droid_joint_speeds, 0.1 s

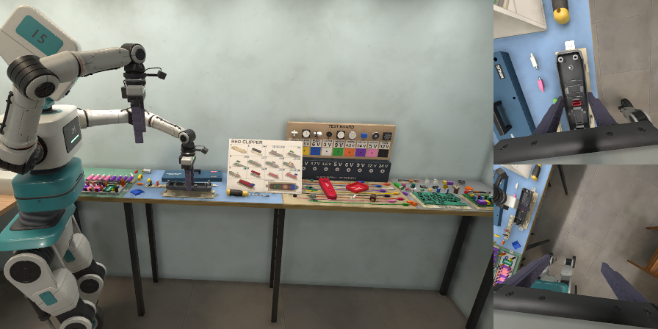R joints 152 29 -124 88 -39 97 -134, 405 -173 424, 0 0 -100, 0 -100 0, 128. L joints 90 24 -106 64 95 -77 24, 583 192 51, 1 4 -100, -26 -96 -4, 58. Torso joints 383. Base. Camera 510 -1259 712, 23 91 -35, 97 -23 2

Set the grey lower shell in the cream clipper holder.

[0.00, 0.00, 0.00, 0.00, 0.00, 0.00, 0.00, 0.00, -0.05, 0.00, 0.03, -0.05, 0.03, 0.03, -0.05, 0.62, -0.001, 0.000, 0.000, 0.00]
